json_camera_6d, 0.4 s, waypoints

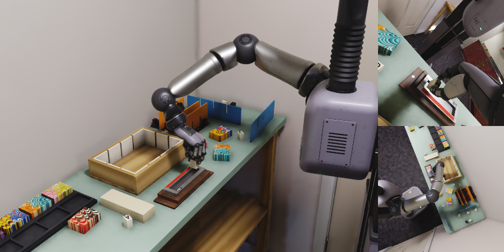R 17 100 1325, 1 90 44, 85 22 -48, 9, tips 14 24 104, 14 53 105, 5 38 52, -9 36 46. Base. Camera 734, -1 -90 -44
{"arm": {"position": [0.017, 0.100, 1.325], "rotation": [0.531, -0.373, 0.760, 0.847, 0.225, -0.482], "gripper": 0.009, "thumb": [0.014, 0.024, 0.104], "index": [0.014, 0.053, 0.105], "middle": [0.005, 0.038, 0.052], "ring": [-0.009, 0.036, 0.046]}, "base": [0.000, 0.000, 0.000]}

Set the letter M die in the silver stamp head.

{"arm": {"position": [0.019, 0.108, 1.330], "rotation": [0.524, -0.373, 0.766, 0.851, 0.196, -0.487], "gripper": 0.000, "thumb": [0.015, 0.034, 0.101], "index": [0.015, 0.043, 0.102], "middle": [0.005, 0.037, 0.053], "ring": [-0.009, 0.035, 0.047]}, "base": [0.000, 0.000, 0.001]}
